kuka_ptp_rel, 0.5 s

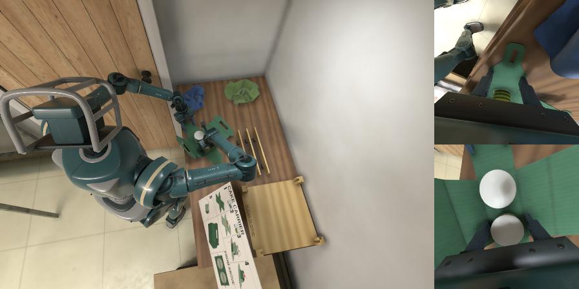R joints 85 48 -121 108 -103 44 -6, 411 -180 31, 8 23 -97, 94 -35 0, 75. L joints 75 12 -110 67 -69 51 -67, 465 -29 17, -17 -40 -90, 93 -38 0, 55. Torso joints 427. Base. Camera -24 -460 1179, 37 18 -91, 51 -86 4

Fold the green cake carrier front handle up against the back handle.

R: PTP_REL {A1 7.07, A2 0.45, A3 1.94, A4 -1.62, A5 10.50, A6 7.90, A7 -6.74}
R: GRIP(96.5)
L: PTP_REL {A1 -0.13, A2 -0.06, A3 0.05, A4 -0.26, A5 0.07, A6 0.05, A7 -0.21}
L: GRIP(55.7)
